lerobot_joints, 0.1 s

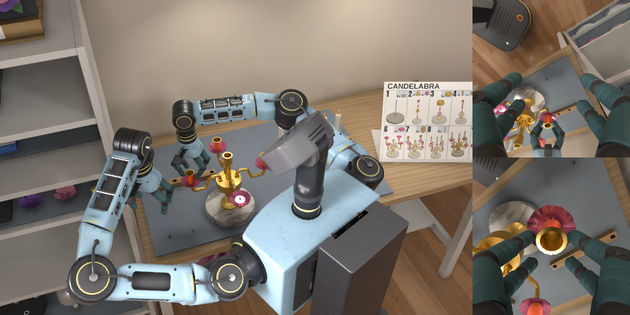R joints 106 6 -103 64 109 -88 22, 531 -6 218, -1 -2 -100, 84 55 -2, 35, tips 19 -25 131, 19 26 131, -19 25 131, -19 -25 131. L joints 125 62 -90 115 -61 104 93, 383 221 359, 6 -9 -99, 81 58 0, 65, tips 18 40 131, 19 -41 131, -19 -40 131, -19 40 131. Torso joints 646. Base. Camera -411 583 1285, 57 -46 -68, -65 -76 -3
{"right_j1.pos": 106.3, "right_j2.pos": 6.2, "right_j3.pos": -103.4, "right_j4.pos": 64.0, "right_j5.pos": 109.4, "right_j6.pos": -88.2, "right_j7.pos": 22.3, "right_grip.pos": 31, "right_thumb_x.pos": 18.6, "right_thumb_y.pos": -25.2, "right_thumb_z.pos": 130.8, "right_index_x.pos": 18.6, "right_index_y.pos": 25.8, "right_index_z.pos": 131.0, "right_middle_x.pos": -18.6, "right_middle_y.pos": 25.0, "right_middle_z.pos": 130.8, "right_ring_x.pos": -18.6, "right_ring_y.pos": -25.0, "right_ring_z.pos": 130.8, "left_j1.pos": 125.1, "left_j2.pos": 62.0, "left_j3.pos": -90.4, "left_j4.pos": 114.7, "left_j5.pos": -61.3, "left_j6.pos": 103.8, "left_j7.pos": 93.4, "left_grip.pos": 58, "left_thumb_x.pos": 18.4, "left_thumb_y.pos": 40.5, "left_thumb_z.pos": 130.8, "left_index_x.pos": 18.6, "left_index_y.pos": -40.6, "left_index_z.pos": 131.1, "left_middle_x.pos": -18.6, "left_middle_y.pos": -40.5, "left_middle_z.pos": 131.2, "left_ring_x.pos": -18.6, "left_ring_y.pos": 40.2, "left_ring_z.pos": 131.1, "t1.pos": 646.2, "forward.pos": 0.0, "left.pos": 0.0, "turn_left.pos": 0.0}

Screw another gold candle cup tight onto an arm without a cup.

{"right_j1.pos": 104.2, "right_j2.pos": 3.8, "right_j3.pos": -101.2, "right_j4.pos": 59.6, "right_j5.pos": 107.2, "right_j6.pos": -89.8, "right_j7.pos": -11.9, "right_grip.pos": 31, "right_thumb_x.pos": 18.6, "right_thumb_y.pos": -24.9, "right_thumb_z.pos": 131.1, "right_index_x.pos": 18.6, "right_index_y.pos": 25.2, "right_index_z.pos": 130.8, "right_middle_x.pos": -18.6, "right_middle_y.pos": 24.8, "right_middle_z.pos": 131.2, "right_ring_x.pos": -18.6, "right_ring_y.pos": -24.8, "right_ring_z.pos": 131.3, "left_j1.pos": 125.0, "left_j2.pos": 62.1, "left_j3.pos": -90.5, "left_j4.pos": 114.9, "left_j5.pos": -61.4, "left_j6.pos": 103.7, "left_j7.pos": 93.5, "left_grip.pos": 59, "left_thumb_x.pos": 18.8, "left_thumb_y.pos": 40.9, "left_thumb_z.pos": 130.7, "left_index_x.pos": 18.6, "left_index_y.pos": -41.4, "left_index_z.pos": 131.1, "left_middle_x.pos": -18.6, "left_middle_y.pos": -40.2, "left_middle_z.pos": 131.2, "left_ring_x.pos": -18.6, "left_ring_y.pos": 39.9, "left_ring_z.pos": 131.1, "t1.pos": 647.4, "forward.pos": 0.0, "left.pos": 0.0, "turn_left.pos": 0.0}
